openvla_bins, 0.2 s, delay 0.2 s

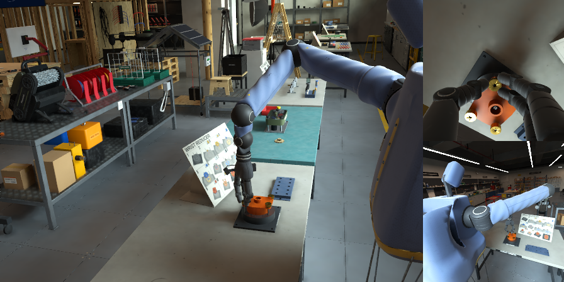R 136 240 1599, 5 94 33, -24 -31 92, 16, tips 0 -20 176, 15 17 177, -15 20 177. Base. Camera 871, -5 -94 -33

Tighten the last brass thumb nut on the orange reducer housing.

128 127 128 131 195 151 2 128 129 128 128 127 128 128 127 127 128 128 128
